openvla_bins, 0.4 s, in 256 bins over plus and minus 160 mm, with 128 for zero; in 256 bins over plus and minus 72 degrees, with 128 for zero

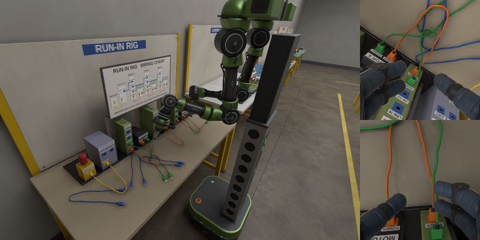R 101 -50 1490, -19 83 53, -56 35 -75, 30, tips 0 -24 145, 12 23 146, -12 23 146. L -143 87 1037, -33 62 71, -20 69 -70, 31, tips 0 24 145, 12 -23 147, -12 -23 146. Base. Camera 843, 5 -87 -50

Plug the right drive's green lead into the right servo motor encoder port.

197 134 107 126 128 134 62 128 128 128 128 128 128 128 128 128 128 128 128 128 128 128 61 128 128 128 128 128 128 128 128 128 128 128 128
